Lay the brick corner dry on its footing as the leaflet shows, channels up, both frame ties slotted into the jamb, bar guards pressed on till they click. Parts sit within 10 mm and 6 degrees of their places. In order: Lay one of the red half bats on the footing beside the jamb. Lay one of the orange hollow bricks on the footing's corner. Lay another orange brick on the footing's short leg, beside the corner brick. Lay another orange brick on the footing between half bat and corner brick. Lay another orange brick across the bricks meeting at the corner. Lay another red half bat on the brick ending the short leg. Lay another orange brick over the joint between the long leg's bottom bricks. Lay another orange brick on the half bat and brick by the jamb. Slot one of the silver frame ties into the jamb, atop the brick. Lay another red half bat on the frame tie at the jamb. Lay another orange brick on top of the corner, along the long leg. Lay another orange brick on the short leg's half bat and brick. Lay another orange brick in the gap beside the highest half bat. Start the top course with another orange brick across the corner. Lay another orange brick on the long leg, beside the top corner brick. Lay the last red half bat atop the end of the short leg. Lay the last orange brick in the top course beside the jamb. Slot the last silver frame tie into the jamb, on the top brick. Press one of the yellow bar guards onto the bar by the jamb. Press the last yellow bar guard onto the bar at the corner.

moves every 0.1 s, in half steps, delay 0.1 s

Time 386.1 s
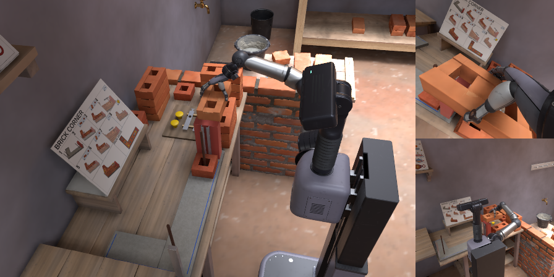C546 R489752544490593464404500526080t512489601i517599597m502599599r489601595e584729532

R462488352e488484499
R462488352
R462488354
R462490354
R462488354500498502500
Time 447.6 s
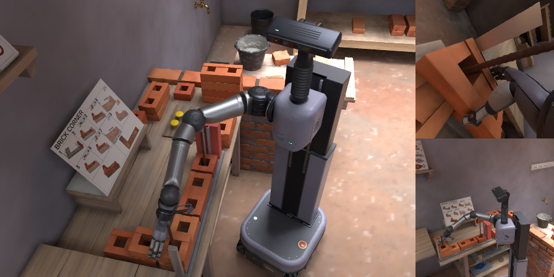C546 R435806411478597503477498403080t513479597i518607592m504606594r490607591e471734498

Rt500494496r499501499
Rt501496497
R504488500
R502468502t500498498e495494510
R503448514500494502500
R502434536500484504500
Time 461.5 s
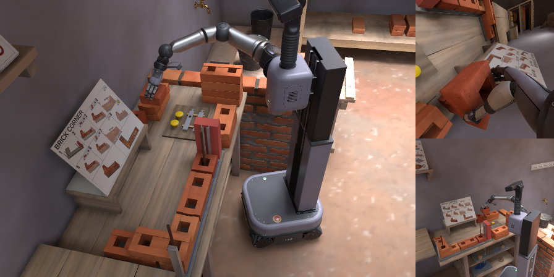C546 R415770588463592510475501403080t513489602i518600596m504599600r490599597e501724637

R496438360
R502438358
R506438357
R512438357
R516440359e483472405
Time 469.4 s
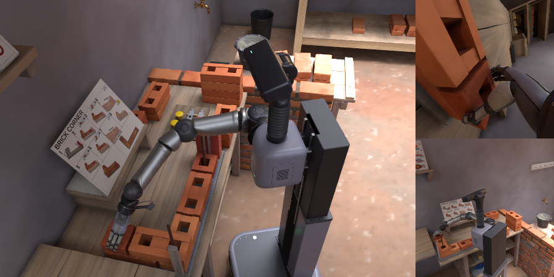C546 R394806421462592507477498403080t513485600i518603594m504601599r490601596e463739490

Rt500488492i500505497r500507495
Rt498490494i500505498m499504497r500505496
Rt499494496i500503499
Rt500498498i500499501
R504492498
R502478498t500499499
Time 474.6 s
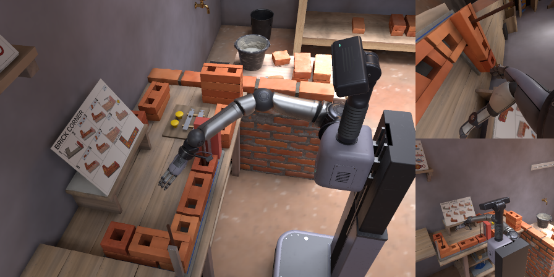C546 R447780472468593520442498418080t512472592i518607592m503608594r490608590e538723515

R510426612489528489500e529472557
R513458631487534487500
R514482643487536485500
R518496645487538485500
R524500645485538487500
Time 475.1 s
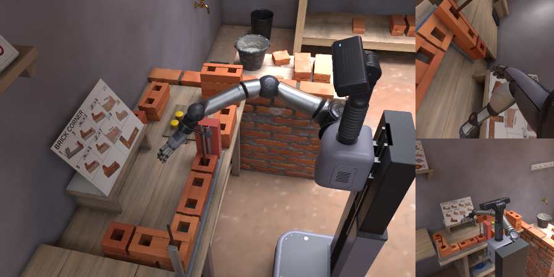C546 R449768496480596518427497432080t512472592i518607592m503608594r490608590e545719527

R530504645485540487500
R540504644483540489500e548506568
R548504642483540489500e550508567
R556504637483540489500
R563504635481540489500
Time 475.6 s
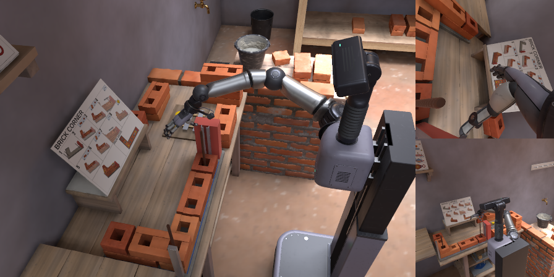C546 R456770525492599510411497455080t512472592i518607592m503608594r490608590e554720540

R571504630481542491500
R577504628482542493500
R585504622480540493500
R593504617480540495500e587512559
R598504613480540495500e595516555
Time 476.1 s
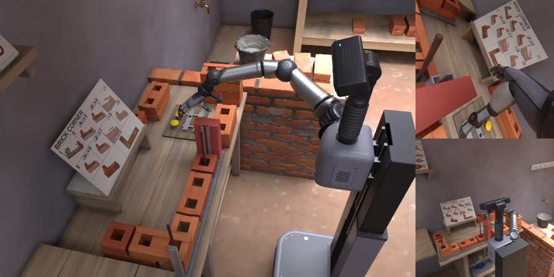C546 R471771550499600498402499482080t512472592i518607592m503608594r490608590e569720552

R604506609480540497500e601518551
R606518602480538497500e601528545
R603534595482536497500
R593564581484530497500
R574592566488526499500
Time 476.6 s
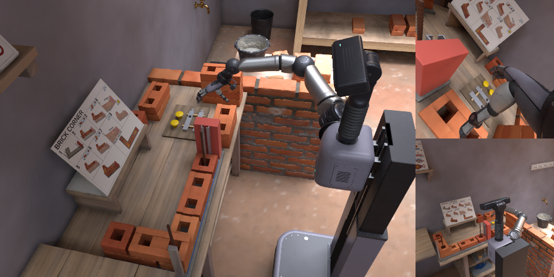C546 R491774571498599485400500508080t512472592i518607592m503608594r490608590e589726561

R550618543492516498500
R529630522496510500500
R513616509498504500500
R506594502
R502556500
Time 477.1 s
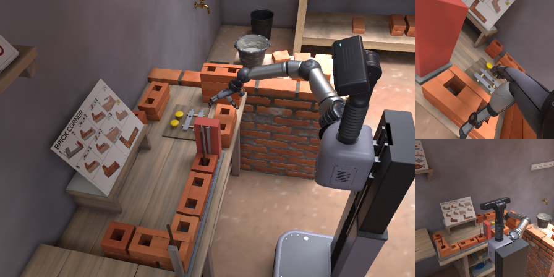C546 R499797578497598480402501518080t512472592i518607592m503608594r490608590e591733562

R502528498
hold
hold
hold
hold
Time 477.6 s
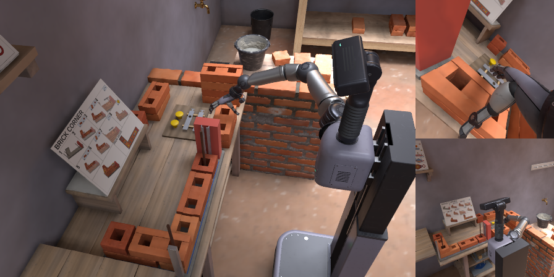C546 R500802578497598480402501518080t512472592i518607592m503608594r490608590e590734562

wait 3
R500496498
hold
hold
R498518494500504500500
R497538490500508502500
R497556490
R498556492
R500540496500502500500
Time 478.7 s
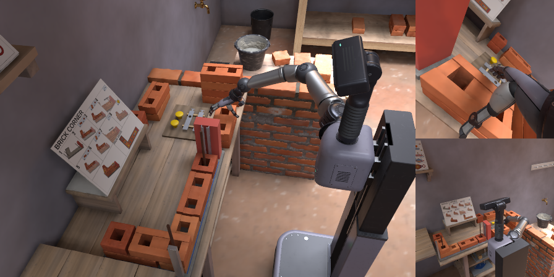C546 R499808578496598480402500521080t512472592i518607592m503608594r490608590e588736562

R500522498
hold
hold
R502498498
hold
Rt500504504i500495504m500494504r500495504
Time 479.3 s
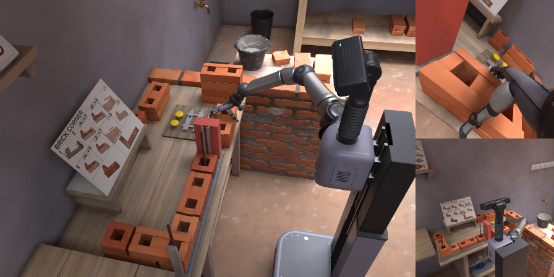C546 R499812577496598480402500522080t512472592i518607592m503608594r490608590e587737562

hold
Rt500504503i500495504m500495504r500495504
Ri500499501m500495504r500495504
Rt500502501i499500500m500495504r500495503
Rt500502501i500500499m500497502r500499500
Rt500503502m500500499
Rt500503502
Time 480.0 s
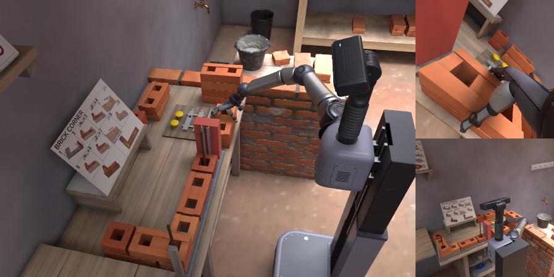C546 R499812578496598480402500521080t512479597i518603595m503601599r490602595e587737562

Rt500503502i500501499r500501500
Rt500504502i500502499
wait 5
Rt500502501i500497502m500497501r500498501
Rt501515505i499490505m500493502r500496502
Rt502529506i499484507m500489503r500495502
Rt502531505i499485506m500488503r500494502
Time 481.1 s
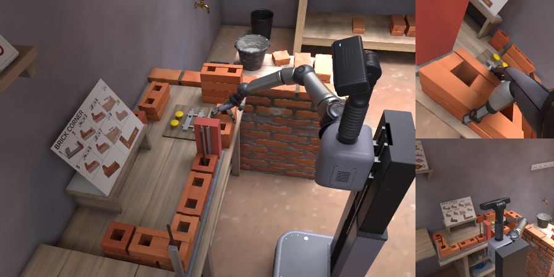C546 R499812577496598480402500521080t513488601i518601596m503600599r490601595e587737562

R500496498t501529504i500485505m500488503r500495502
R500494498m500487503
R500492498
R500488498
R500484498
R500480498
R500474498
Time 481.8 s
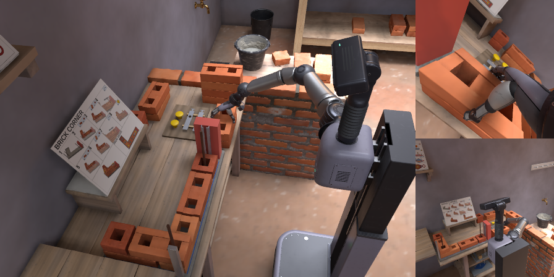C546 R499812578496598480402500521080t513491602i518600596m503600599r490601595e587736562

R502458498
R502436496
R500406496t499526503r501495502e524478505
R502368496
R500346498
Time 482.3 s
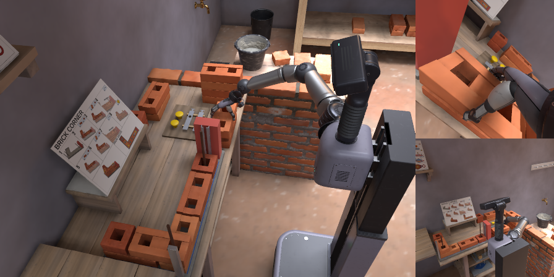C546 R499804578496598479402501521080t513490602i517599597m503599600r490600596e591733562

R502334498
R504334496
R504334494
R503340478
R504348456
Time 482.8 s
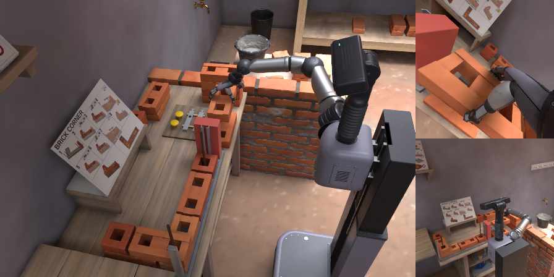C546 R499774578496598479402501522080t512489602i517599597m503599600r490599596e596726562

R504368424
R504396394e514476495
R505428370e512486497
R504458356e508488498
R502474350
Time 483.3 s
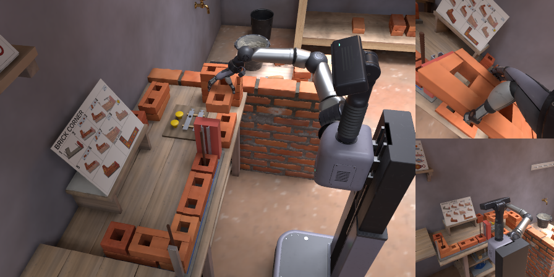C546 R499754561496598479402501522080t512489601i517599597m503599600r490599596e598721561

R500482348
R498486348502502502500
R494486348
R488488348
R480488349e436442463
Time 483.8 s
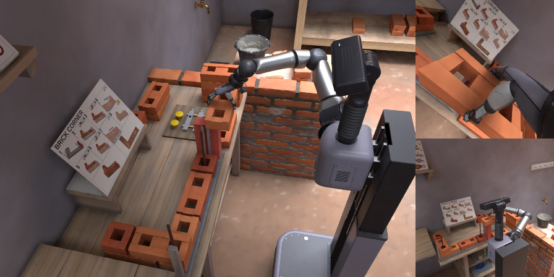C546 R498753531496598480403500522080t512489602i517599597m503598600r490599596e593713558

R474488351
R468488352
R462486354
R458486356500502500500t499527503i501488504m501488502r500496502
R450486358e405456411
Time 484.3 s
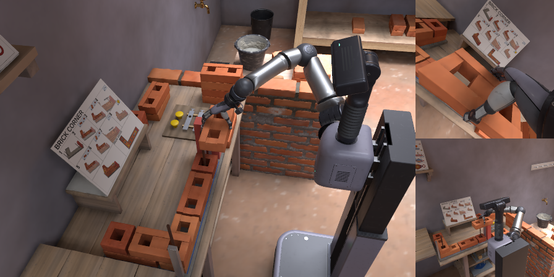C546 R491753502496598480403500523080t512489602i517599597m503598600r490599596e576701546

R446486361
R438486363
R433486365r500495502
R429486370e414502389
R423486372
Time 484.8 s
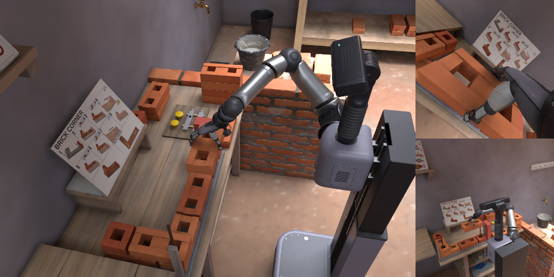C546 R478752475496598480403501523080t512489602i518599597m503598600r490599596e557696525

R419486376
R417486380
R426486392500502502500
R439484411
R459484440e468538430
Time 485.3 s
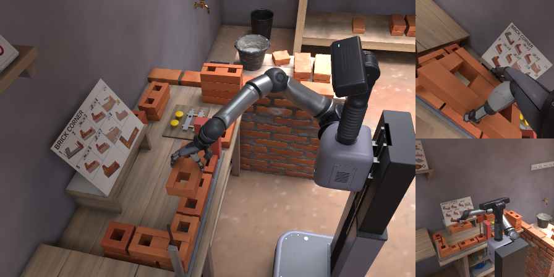C546 R462752451497598480403502524080t512489602i518599597m503598600r490599596e544702501

Re482524463
hold
hold
hold
hold
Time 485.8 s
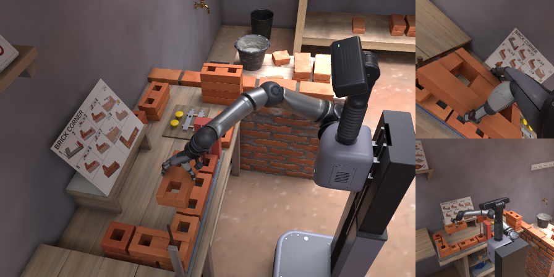C546 R457752445496598480403501524080t512489602i518599597m503598600r490599596e541706497

R504510500504500502500
R504536498508500502500
R504576498t501528503i500489504
R504604500
R504626500e480546497
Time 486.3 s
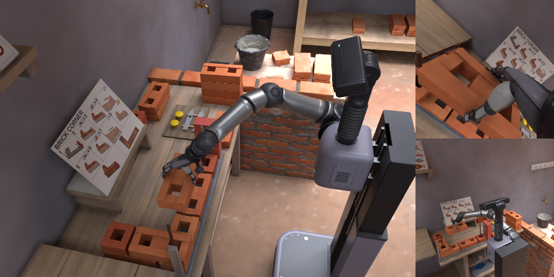C546 R457760445496598483403500524080t512489602i518599597m503598600r490599596e540708496

R506634502
R506638502
R506634500
R506620500
R506600500e485556487
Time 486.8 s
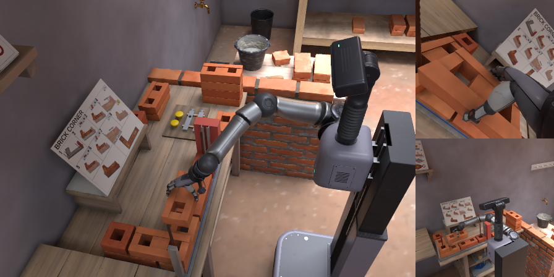C546 R457789445496598483403500524080t513489602i517599597m503598600r489599596e536720493

R504574502t499527503r501495502
R504554502
R506536500
R504520500
R504506500
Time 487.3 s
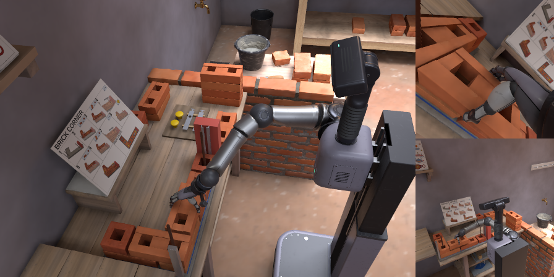C546 R457805445496598483403500524080t513489602i517599597m503598600r490599597e534728491

hold
hold
Rt498527503i501489504
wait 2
R504500500t499514503i500495503m500494502r500497501
Rt501500500i499500500m499500500r499500500
